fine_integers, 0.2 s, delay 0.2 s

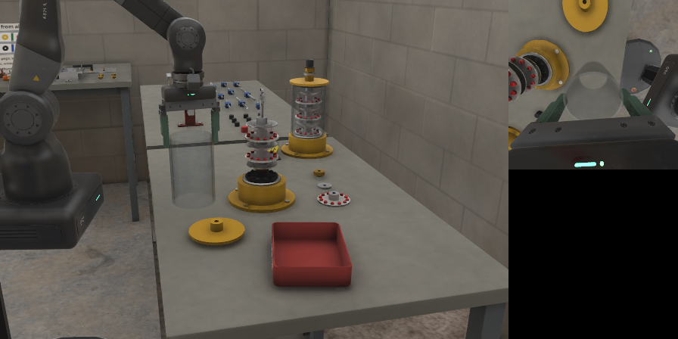R 410 3 148, 0 0 -100, -95 -31 0, 99. Base. Camera 527 -1110 475, 2 94 -34, 100 -2 0
41045,271,14797,25430,-18415,53,9900,0,0,0

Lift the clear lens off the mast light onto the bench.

41033,191,14615,25428,-18426,45,11000,-13,-10,0
